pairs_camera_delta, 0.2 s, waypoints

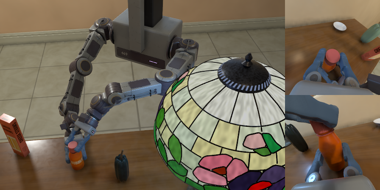R -251 237 1141, 25 69 -68, -97 18 -18, 45. L -250 182 1091, -52 82 -22, -81 -39 44, 32. Base. Camera 983, -1 -74 -67

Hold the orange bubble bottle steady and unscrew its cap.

R: position x=-1 y=+0 z=+0 rotation rx=+0.2 ry=-0.2 rz=+0.1 grip=-9 | L: position x=-1 y=+0 z=+0 rotation rx=-0.6 ry=-7.8 rz=-7.0 grip=-32
